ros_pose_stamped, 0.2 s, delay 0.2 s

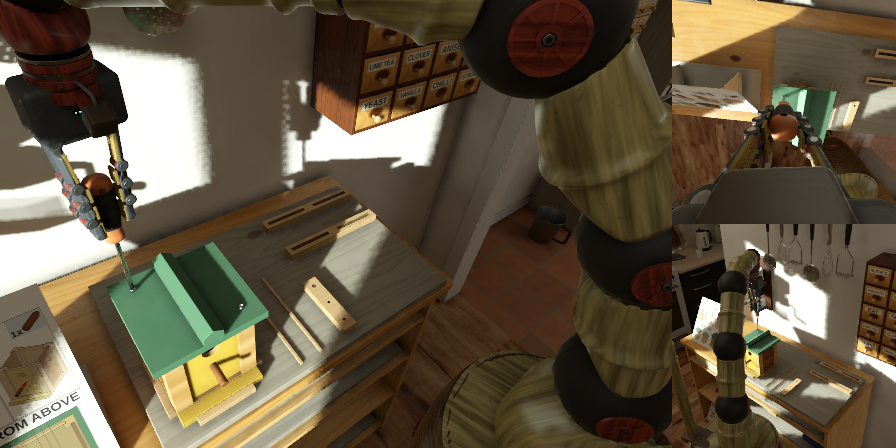R 625 267 355, -1 1 -100, -8 -100 0, 30. Base. Camera 169 435 739, 41 -62 -67, -78 -62 10
pose: {position: {x: 0.6246, y: 0.2673, z: 0.3547}, orientation: {x: -0.999, y: 0.040, z: 0.005, w: 0.002}}
gripper: {position: 0.0302}
base: {forward: 0.0000, left: 0.0000, turn_left: 0.000}

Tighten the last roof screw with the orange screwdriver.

pose: {position: {x: 0.6250, y: 0.2690, z: 0.3518}, orientation: {x: -0.940, y: 0.340, z: 0.006, w: 0.003}}
gripper: {position: 0.0000}
